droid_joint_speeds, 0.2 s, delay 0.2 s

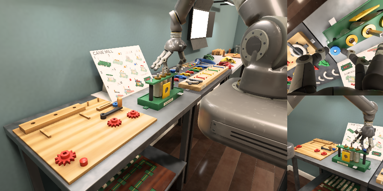R joints 38 38 0 87 -16 65 -116, 550 -373 157, 1 2 -100, 51 86 2, 36, tips 0 -31 176, 30 125 157, 0 28 178, -30 122 160. Torso joints 761. Base. Camera 26 496 384, 61 -70 -37, -75 -66 0

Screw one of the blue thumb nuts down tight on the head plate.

[-0.01, -0.01, -0.02, 0.00, 0.01, 0.01, 0.07, 0.90, 0.000, 0.025, 0.000, 0.000, 0.000, 0.000, 0.000, -0.030, 0.000, 0.000, 0.006, -0.006, 0.000, 0.000, 0.000, 0.00]
